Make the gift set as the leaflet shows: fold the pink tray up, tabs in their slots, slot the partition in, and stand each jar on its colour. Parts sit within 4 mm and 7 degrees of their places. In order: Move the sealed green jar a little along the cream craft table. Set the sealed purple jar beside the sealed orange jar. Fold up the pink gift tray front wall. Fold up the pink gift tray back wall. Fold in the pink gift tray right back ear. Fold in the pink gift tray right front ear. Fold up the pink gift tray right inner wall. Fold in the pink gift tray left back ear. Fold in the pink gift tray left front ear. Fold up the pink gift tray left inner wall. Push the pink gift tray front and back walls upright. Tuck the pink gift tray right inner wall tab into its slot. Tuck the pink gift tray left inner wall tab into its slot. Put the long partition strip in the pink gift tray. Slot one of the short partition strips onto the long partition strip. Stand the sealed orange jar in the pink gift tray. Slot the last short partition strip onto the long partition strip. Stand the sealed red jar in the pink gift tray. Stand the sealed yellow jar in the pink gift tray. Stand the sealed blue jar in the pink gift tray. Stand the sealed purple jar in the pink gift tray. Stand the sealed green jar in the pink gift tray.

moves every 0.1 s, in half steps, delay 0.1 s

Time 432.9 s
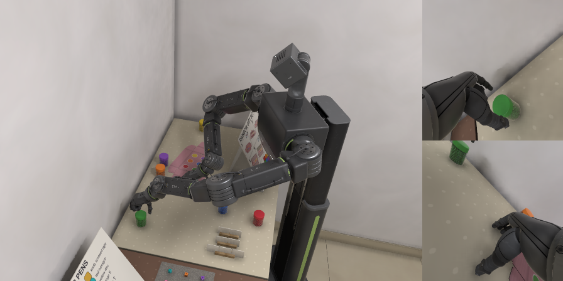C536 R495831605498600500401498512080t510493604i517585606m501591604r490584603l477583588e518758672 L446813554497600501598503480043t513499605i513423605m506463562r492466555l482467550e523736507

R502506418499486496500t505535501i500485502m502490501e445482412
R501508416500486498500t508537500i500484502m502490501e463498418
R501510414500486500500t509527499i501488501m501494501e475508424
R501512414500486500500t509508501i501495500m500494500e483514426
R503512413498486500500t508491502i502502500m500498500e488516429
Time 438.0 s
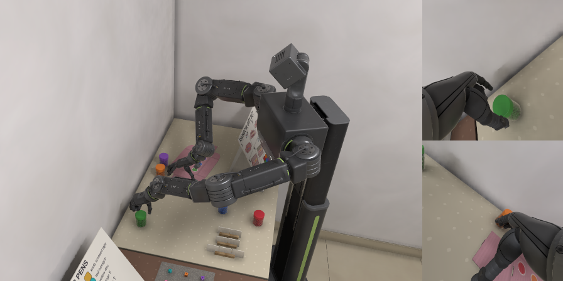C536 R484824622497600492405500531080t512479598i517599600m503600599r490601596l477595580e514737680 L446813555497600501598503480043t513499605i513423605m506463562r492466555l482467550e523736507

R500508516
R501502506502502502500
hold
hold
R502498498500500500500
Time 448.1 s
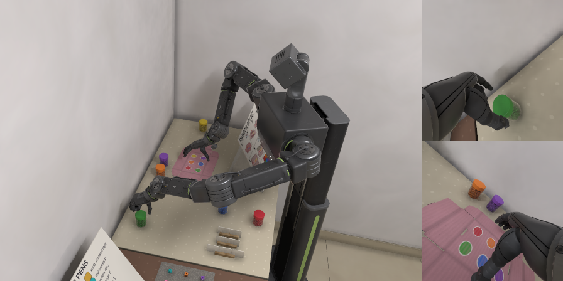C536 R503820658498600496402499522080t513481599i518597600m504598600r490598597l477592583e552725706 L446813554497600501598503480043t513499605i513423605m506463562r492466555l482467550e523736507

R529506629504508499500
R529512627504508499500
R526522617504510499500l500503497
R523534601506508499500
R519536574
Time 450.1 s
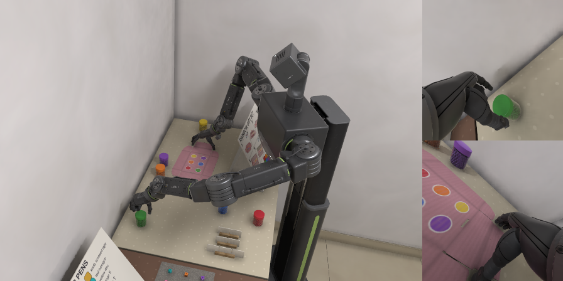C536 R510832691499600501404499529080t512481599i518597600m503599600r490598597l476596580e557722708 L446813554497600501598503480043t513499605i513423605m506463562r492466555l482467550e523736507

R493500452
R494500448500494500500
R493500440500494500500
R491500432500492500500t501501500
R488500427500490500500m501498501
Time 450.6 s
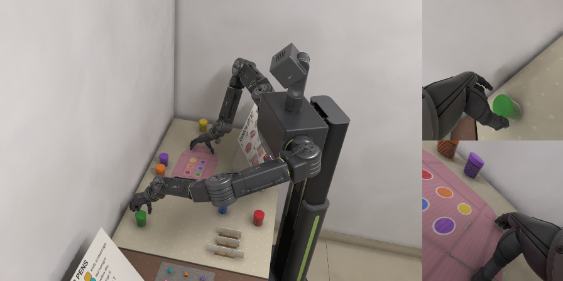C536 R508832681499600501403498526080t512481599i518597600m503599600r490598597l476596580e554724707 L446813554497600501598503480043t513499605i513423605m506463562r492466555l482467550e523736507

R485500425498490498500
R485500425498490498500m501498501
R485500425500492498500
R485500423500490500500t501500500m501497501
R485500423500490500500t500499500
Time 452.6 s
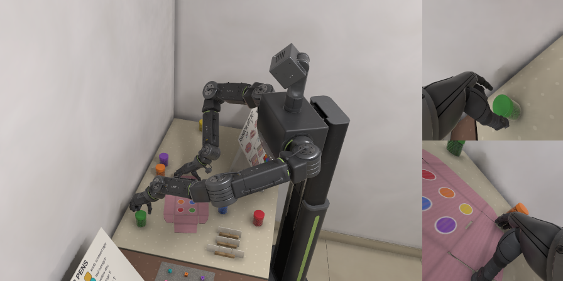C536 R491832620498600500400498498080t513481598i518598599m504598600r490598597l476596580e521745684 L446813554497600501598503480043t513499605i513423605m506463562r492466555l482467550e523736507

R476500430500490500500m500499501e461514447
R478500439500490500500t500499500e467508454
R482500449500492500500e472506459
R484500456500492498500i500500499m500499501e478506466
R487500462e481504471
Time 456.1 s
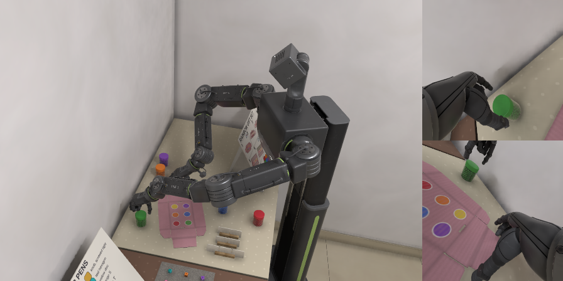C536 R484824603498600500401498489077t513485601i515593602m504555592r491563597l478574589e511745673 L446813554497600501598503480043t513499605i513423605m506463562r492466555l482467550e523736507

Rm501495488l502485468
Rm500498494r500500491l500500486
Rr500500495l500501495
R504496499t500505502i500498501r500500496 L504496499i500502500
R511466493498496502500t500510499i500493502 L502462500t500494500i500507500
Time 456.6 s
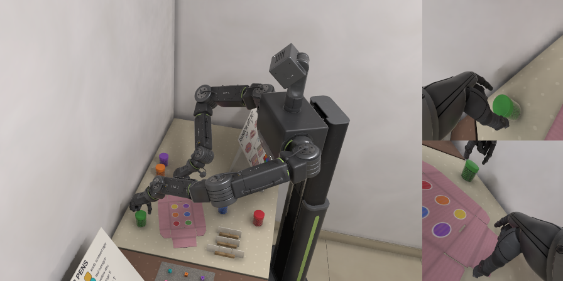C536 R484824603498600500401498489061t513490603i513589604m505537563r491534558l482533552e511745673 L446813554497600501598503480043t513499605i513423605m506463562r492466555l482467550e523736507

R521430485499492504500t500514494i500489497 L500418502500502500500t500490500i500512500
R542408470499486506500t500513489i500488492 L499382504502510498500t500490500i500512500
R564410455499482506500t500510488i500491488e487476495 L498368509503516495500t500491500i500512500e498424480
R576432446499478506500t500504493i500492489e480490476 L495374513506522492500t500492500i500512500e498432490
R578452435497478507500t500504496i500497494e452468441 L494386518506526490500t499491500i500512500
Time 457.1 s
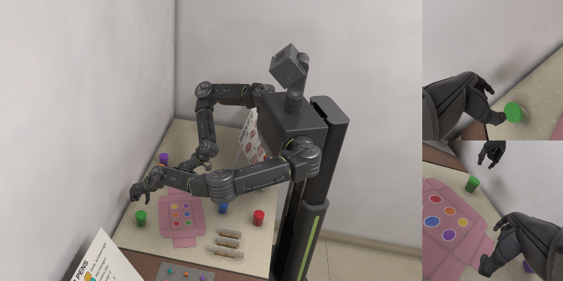C536 R490812599495600499402495483035t513507595i513573598m505537563r491533555l482533550e511742675 L446797555498600501597503477026t513488605i513437605m506463562r492466555l482467550e523727503

R577472431497478507500t500502499i500498498e415414376 L493400522506528488500t500491500
R573492424497474507500t500507499i501494500m500500499r500500499l501500499e400376309 L496414528505532487500t500489500i501506500
R567518425500472510500t500501499i500498499r500501500l501500500e414376271 L501434533507538486500t501495499i501506499
R547554434500468510500e458458323 L514464536506544488500t502481494i504521492m500500498r500500498l500500498
R527584447498470511500r500500501e494546409 L528496535504546491500t500496500i500501500m499500500r500500501l500500499
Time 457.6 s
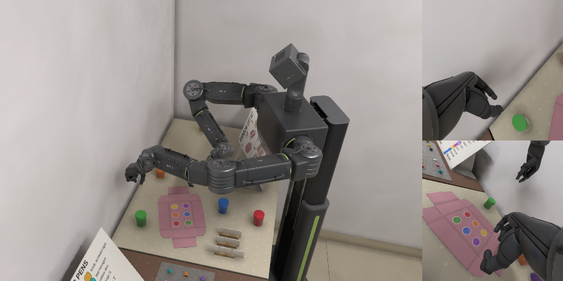C536 R507808583489599495408488464026t513513590i513566592m505537562r491534555l482533550e495724639 L444776561508600505589495454004t513474604i514452605m506463562r492466555l482467550e522719506

R513602468499478506500m500500501e514602491 L544530533501546494500t500490497i501507497m500500499r500500499
R505598487e523608521 L556556528499546496500t501489496i502508496m500500497r500500498l501500498
R502568498e520574524 L568574520498546500500t499503501i499495502m500500501r500500501l500500501
R502534500498498500500t500499500 L576586508499546504500t499504502i498493503
L582594500500546508500i498494502r500500502
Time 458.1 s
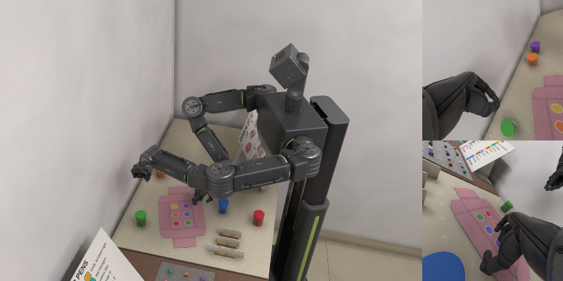C536 R509825577486599493413485453028t513512590i513567591m505537563r492534556l482533550e497740638 L453783567513599502570493429000t513467603i515457604m505463560r492466554l482467548e522725505

L585598495500544508500
L585598495502544510500
L583598494502544510500i500499500e530560469
L578596491503546512500
L573594488502542510500
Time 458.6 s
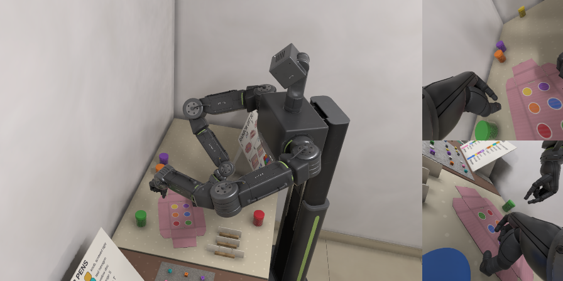C536 R509826577486599492413484453028t513511590i513567591m505537563r492534556l482533550e498742640 L469803567506600499544497410001t512471605i514452606m505463563r492466556l482467550e528738497

L561592488502534508500
L549584491503524503500
L531560493500514502500
L518532496500508502500
hold
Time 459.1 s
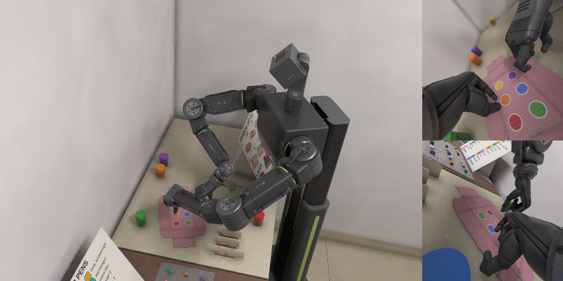C536 R509826577486599492413484453028t513511590i513567591m505537563r492534556l482533550e498742640 L481822565501600500522500402001t512471605i513451606m505463563r492466556l482467550e534750495

L504502499
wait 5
R500500500
hold
hold
hold
R496520501500498500500e507516511 L498516498500496500500
R494538501500494500500e515534519 L493532497500494500500
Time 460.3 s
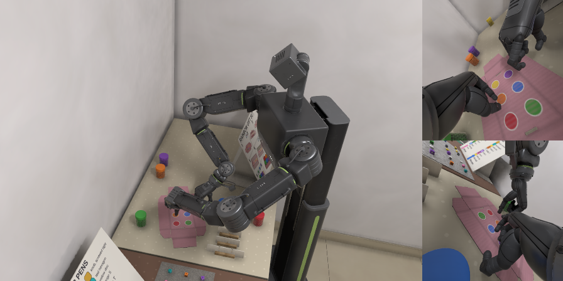C536 R508826577486599492413484453028t513511590i513567591m505537563r492534556l482533550e498742640 L482824564500600500520500402001t512471605i513451606m505463563r492466556l482467550e534751494

R494542501e517540523 L496538499
R497530503e515532521 L498528500
R500518502e512524518 L500520502
R502512502e511520514 L502516500
R502508500e508514510
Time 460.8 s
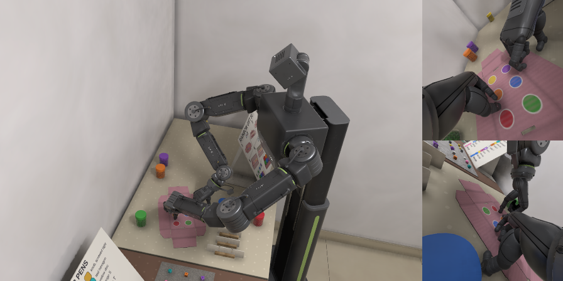C536 R507833577487599492415484450028t513511590i513567591m505537563r492534556l482533550e501749644 L481830564500600500523500403001t512471605i514452605m505463563r492466556l482467550e535755497

hold
hold
hold
L502512500t501499500
R498504500e507512511
R494504499e509514514 L502514500i499499500
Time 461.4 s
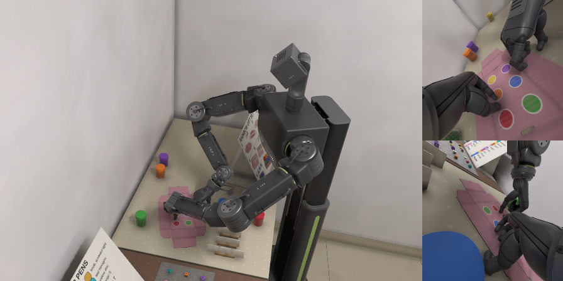C536 R508833577487599492415485450027t513512590i513567591m505537563r492534556l482533550e502749645 L481830564500600500523500403001t512471605i514451605m505463563r492466556l482467550e535755498

R487504499t501498501e510514518
R483504498e510512516
R481504498e509512514
R485504499e509512514
Re509514514
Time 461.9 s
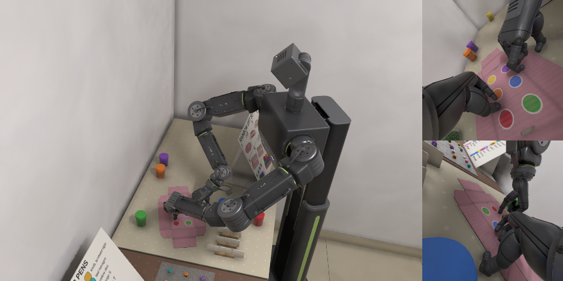C536 R506833577487599492415485450029t514510591i513567591m505537563r492534556l482533550e503751648 L481830564500600500523500403001t512471605i513451605m505463563r492466556l482467550e534755498

R496502501t499500500e511514514
R496498501t498500500e512514516
R496492501e510510516 Lt501499499
R496486501t498501499e508506517
R496482499e505500511
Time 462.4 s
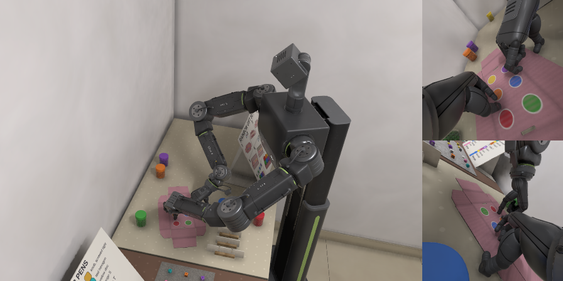C536 R505833577487599492415485450030t514509591i513567591m505537563r492534556l482533550e505753652 L481830564500600500523500403001t513471604i513451605m505463563r492466556l482467550e534755498

R496484499t497502499 Lt501498500i499498501
R494488499t497503499 Lt501494499i501504499m500500499
R494490499 Lt501486495i502512495m500500497r500500498l501500498
Lt502480492i503519491
Lt502486495i503514494m500500497r500500497
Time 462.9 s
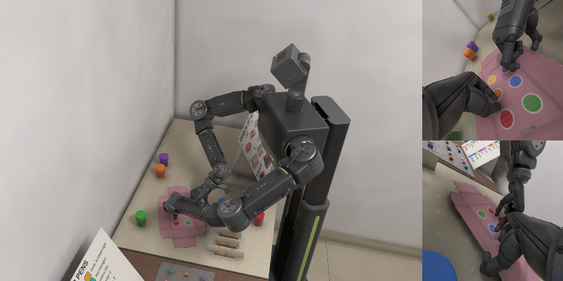C536 R504830577487599492415484450030t513510591i513567591m505537563r492534556l482533550e506753653 L480830564500600500523500403000t513468603i514454604m505463562r492466555l482467550e535755498

Lm500500497l500500498
R500496498t499503498 Lr500500498
Lt501492497i498509496m500500497r500500498l500500498
Lt501494498i498506497r500500498l501499498
Lt501496499i498504498m500500497r500500498
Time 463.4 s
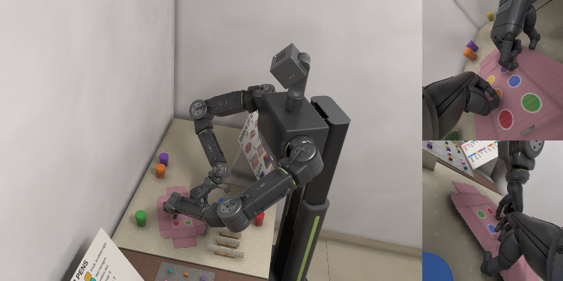C536 R504830577487599492415484450028t512511591i513567591m505537563r492534556l482533550e505753654 L481830564500600500523500403000t512464602i517458603m505463557r492466552l482467547e535755498

Lt502498499i500502499r500500498l500500498
R498496498t501501499 Lt502500500i500501500m500500498r500500498l500500498
R496492501500496500500 Lt502499500i500502500m500499499r500499498
R492486502500494500500 Lt502495499i500505499l500499499
R490482500 Lt502493498i500506498
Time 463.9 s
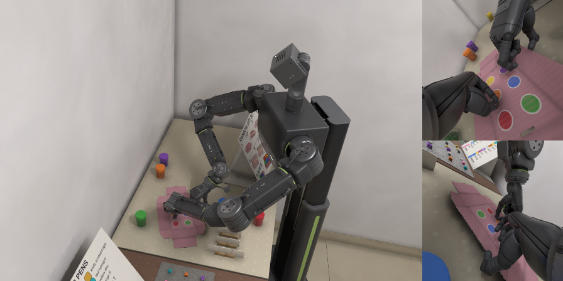C536 R503829577487599492415484449027t513512590i513567591m505537563r492534556l482533550e505752654 L481830564500600500523500403000t511465602i515458603m505462554r492466548l482466543e535755498

R494482499 Lt502495498i500505498m500500499r499499499
R506484501 Lt502497499i500502499
R519494502t499500499 Lt502500500i500499500
R527516502e513524503 Lt502500501m500500501r500499501l500500501
R525538503t500498500e523542503 Lm500500502r500500501
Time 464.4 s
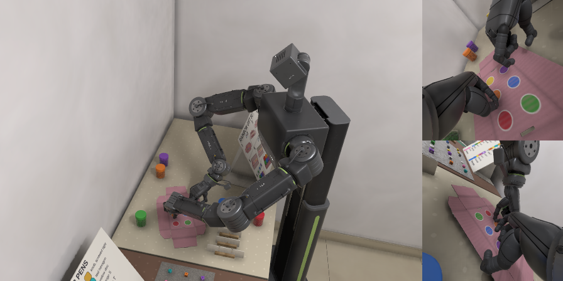C536 R504827578487599491416484448026t513513590i513567591m505537563r492534556l482533550e505751656 L481830564500600500523500403000t511465602i514457603m505462553r491465547l482465543e535755498

R517544502 Lt502496499i500503499
R509536502 Lm501500500r500500499
Rt500499500 Lt502498499m500500499r500499499l500500499
R498508498 Lt502498500i500503500
R491504498 Li500503499
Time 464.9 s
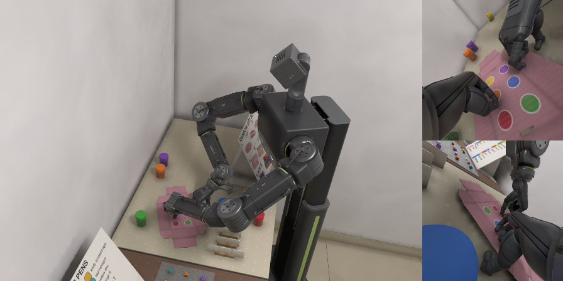C536 R507833578487599491416484448028t512512590i513567591m505537563r492534556l482533550e508757656 L481830564500600500523500403000t511464602i514457603m506462554r491464548l482465544e535755498

R485504497 L503510497
R479504497t501499500 Lt502499500i500501500
R479504499 Lt502501500i500499500m500500501r500500501l501500501
R485504499 Lt502502501i500498501m500500502r500501502l501500502
R492502500 Lt502503501m500501503l501501502
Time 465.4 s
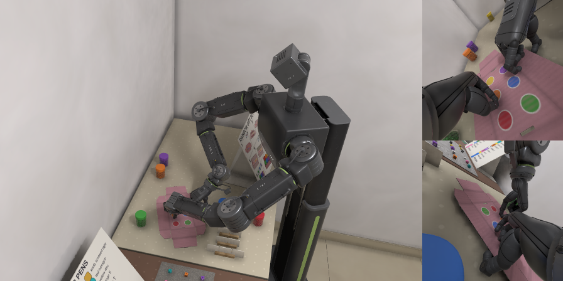C536 R504833577487599492416485448029t514511590i513567591m505537563r492534556l482533550e508756656 L481830564500600500523500403000t511465602i514457603m505462555r492464549l482466544e535755498

R496500501500500502500 Lt502500500i500500501r500501502l500501502
R496496501t499500500 Lt502499500i500501500r500500501l500500501
R494488499 Lt502500500i500499500
R491478498 Lt501501501i499498501
R485468497t498501500 Li499498501
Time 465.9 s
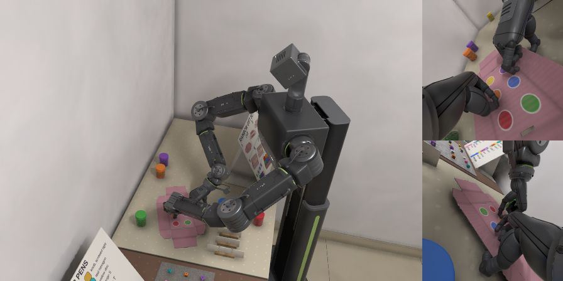C536 R503832577487599492416484448030t514510591i513567591m505537563r492534556l482533550e508756656 L481830564500600500523500403000t512465603i515457604m505463557r492465550l482466546e535755498

R479464497t498502500e486470503 Lt502499500i500501500m500500501
R470462494 Lt502500500i500499500
R464464494 Lt502502501i500498501
R459470493 Li499497501r500501501l500500501
R454476496498500502500t498502499
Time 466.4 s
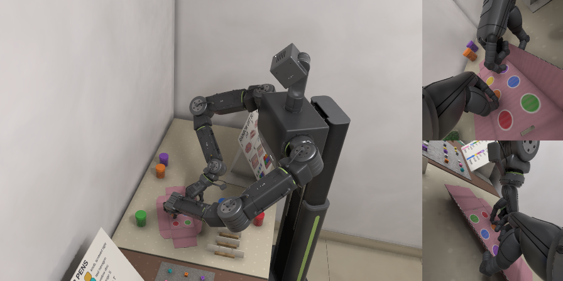C536 R498825576486599492416484448029t513510591i513567591m505537563r492534556l482533550e506751657 L480830564500600500523500403000t511465603i514457604m505463558r492465550l482466546e535755498

R455486510492500512500t498502499 Lt501503501m500500501r500501501l500501501
R456496522488500519500 Lr500500501
R458504532e511496532 Li499496501m500500502r500500502l501501501
R454510531 Lt501504501
R454520516498500502500i500502500 Lt501503501
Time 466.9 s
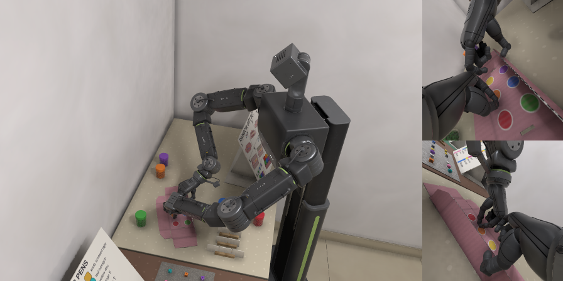C536 R489823579478597486418475449028t513511590i513567591m505537563r492534556l482533550e506749661 L480830564500600500523500403000t511465603i514456604m505463559r492466553l482467547e535755498

R460526505 Lt502500500i500500501
R475520497 Lt502496499i500504499m500500498r500500498l500499499
R492504500 Lt502493498i501506498m500500497l500500498
R506484501 Lt502495499i501504499r500500498l500500498
R515466503 Lt502498500i500501500m500500497r500500498l500500498
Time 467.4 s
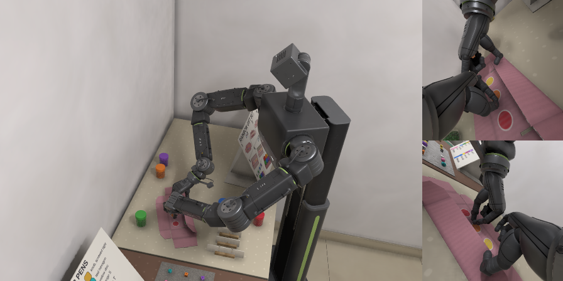C536 R483826581478597486418474449028t513511590i513568591m505537563r492534556l482533550e506748662 L480830564499600500523500403000t511465603i514457604m505463558r492466551l482467546e535755498

R521454503e497476515 Lt502500500i500499500
R513454501502500498500 L505508497t501501500i499498500m500500499r500499499l500499499
R482470494509500486500t501500500 L505498497500498500500t501502501i499497501m500500501r500499500l500499501
R449486485519498473500t501499500 L506488499500496500500m500500502r500500501
R427494477523498464500 L504478499t502497500i501502500e493480489
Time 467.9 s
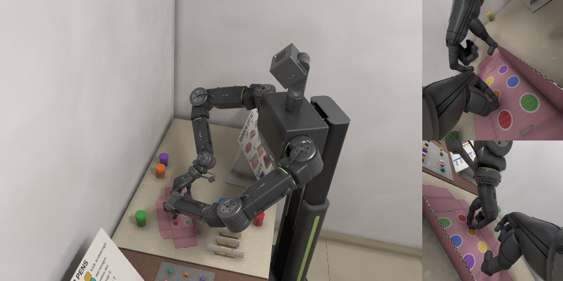C536 R483819581482598489417479449028t512512590i513568591m505537563r492534556l482533550e505744664 L481830564500600500523500403000t512466603i514455604m505463556r492465550l482466545e535755498

R422496474524500460500t501499500 L510470500500496500500t501498499i500502499m500499500
R423502476524500460500e457430409 L538472506t500504501i499496501m500500504r500501504l500501504
R427516477521502465500 L568480511m500500505
R449522483515500476500 L570490511r500500504
R475518491 L546496506i500499500
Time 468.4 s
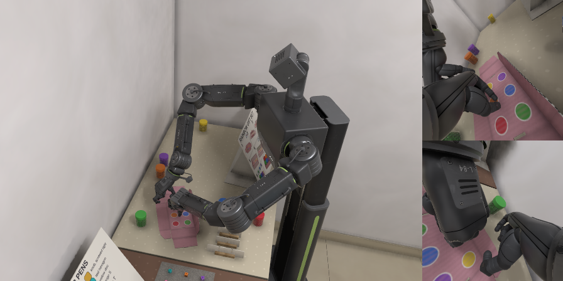C536 R468821577510599506416511447028t513511590i513568591m505537563r492534556l482533550e497731649 L487826565500600500526500403000t512469604i513451605m506463561r492467554l482467549e535750493

hold
hold
hold
hold
R497522497502500498500 L525512503
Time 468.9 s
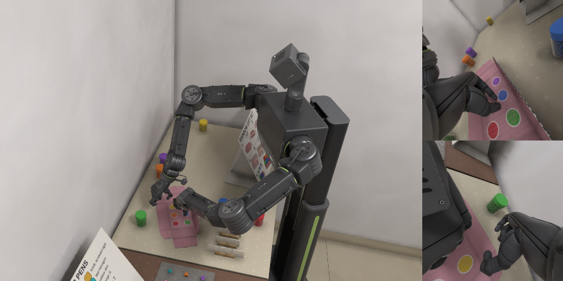C536 R466822576513599508416515447028t513511590i513568591m505537563r492534556l482533550e496730643 L491825566500600500525500403000t512470605i513451605m506463562r492466556l482467550e536749490

R495542495503500495500 L544524506
R495542495 L544530506
R500524498e504526491 L526528504
Re502514498 L510522500
L504514501
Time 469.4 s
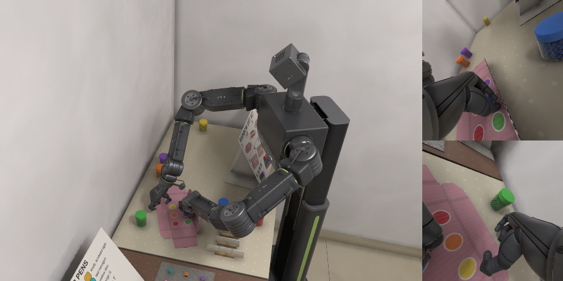C536 R465828575515598509417518448028t513511590i513568591m505537563r492534556l482533550e496734640 L497830566500600500525500403001t512470605i513452605m506463562r492466556l482467550e538751489

hold
R500500500
L502514500
Lt501500500
hold
Li500499501
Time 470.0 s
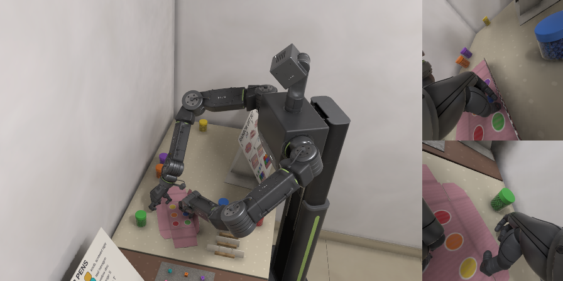C536 R466828575515598509417517448028t513511590i513568591m505537563r492534556l482533550e496735640 L497830566500600500526500403001t512471604i513452605m506463562r492466556l482467550e537751490

R498506500
R493520497500496500500 Lt501499500
R491528498 L504514499
R493528497500496500500 Li499497500
R498520500
R500512500 Lt501498500i499496501
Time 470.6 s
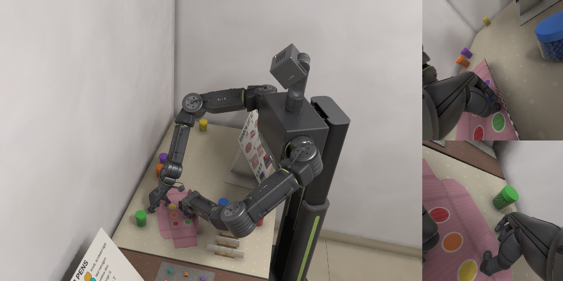C536 R464832575515598510418518446028t513511590i513568591m505537563r492534556l482533550e497737639 L496830567500600500526500403001t512471604i514453605m506463562r492466556l482467550e537752490

R504506501 Li499497501
R511504502i500500502
R517504504
R524504505
R522504505i500501502 Li499496501
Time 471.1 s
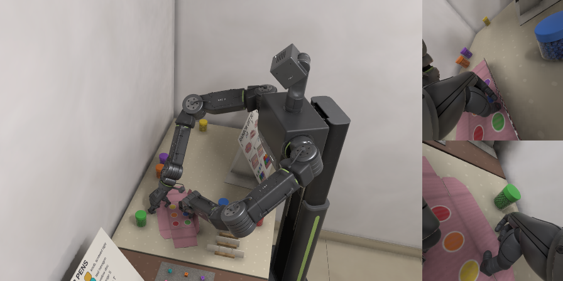C536 R465833575514599509418517446028t513511590i513567590m505537563r492534556l482533550e497739639 L497830566500600500525500403001t512471604i513452605m506463562r492466556l482467550e537752490

hold
R511502502i500498502
R509498502i500496502
R509492502 Lt502498500
R509484502i501494501
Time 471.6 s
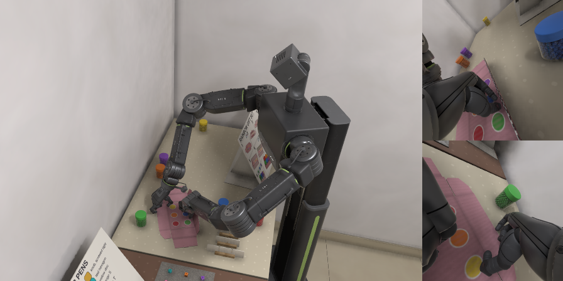C536 R467832575514599509417516446030t513511590i512572592m505537563r492534556l482533550e497738641 L497830566500600500525500403001t512471604i513452605m506463562r492466556l482467550e537752490

R511478502i501492499
R513472501i501491498
R517472502i502490498 Li499495501
R523474503i502489497
R521476503i501493498e498482511
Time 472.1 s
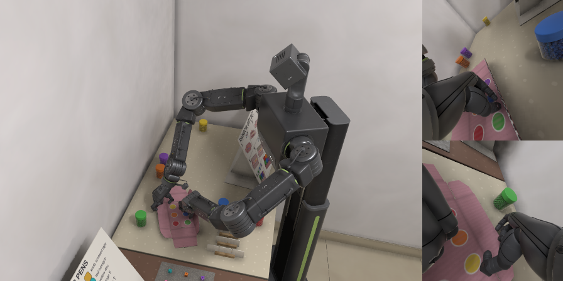C536 R469828576514598510417517446028t513511590i513566592m505537563r492534556l482533550e497735643 L497830566500600500525500403000t513470605i513451605m506463562r492466556l482467550e537751490

R513484503i500502500e500486508
R507492503e498486500
Ri499504500e500496502 Lt501499500
R502498502
hold
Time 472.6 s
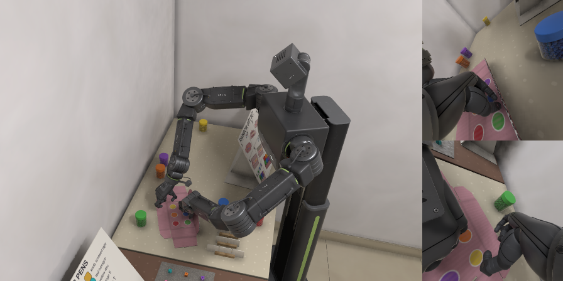C536 R471825576514598510418517446028t513511590i513566591m505537563r492534556l482533550e496733644 L497830566500600500525500403000t513470605i513451605m506463562r492466556l482467550e538751490

hold
hold
R490490500
R479486499500502500500
R467498497
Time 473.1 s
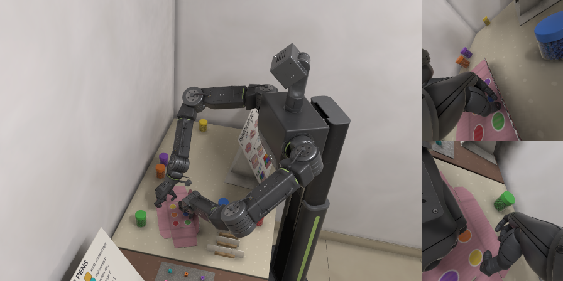C536 R471824576515598510418518446028t513511590i513568591m505537563r492534556l482533550e497733645 L497830566500600500526500403000t513470605i513451605m506463562r492466556l482467550e537751490

R464522496
R470540496 Lt501500500
R481546496e502528471
R489538498
R496528501
